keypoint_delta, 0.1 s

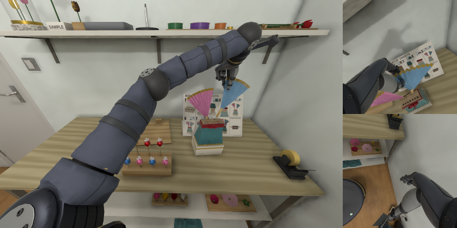R 472 401 -71, -32 91 -28, 69 42 59, 96, tips 15 -12 123, 21 106 124, 4 106 125, -13 107 122, -28 104 102. L 263 168 525, 16 99 5, 5 5 -100, 1, tips 15 -38 125, 24 -54 126, 6 -54 126, -10 -43 56, -22 -41 51. Base. Head 34 32. Camera 567, 0 52 85, 100 0 0

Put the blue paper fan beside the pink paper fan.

R500500500t500500500 L499505497500500509501500500t502487496i499505498m499507497r500500500l501501501 B500500500 E499500
